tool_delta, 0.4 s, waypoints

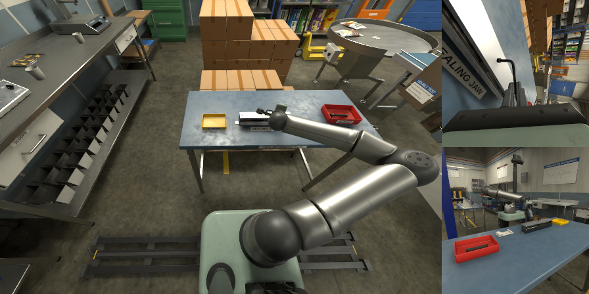R 303 532 604, 33 50 80, 19 -86 46, 4. Base. Camera 633, 0 81 58, 100 0 0

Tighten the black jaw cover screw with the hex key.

R501510506500519488496 B500499500
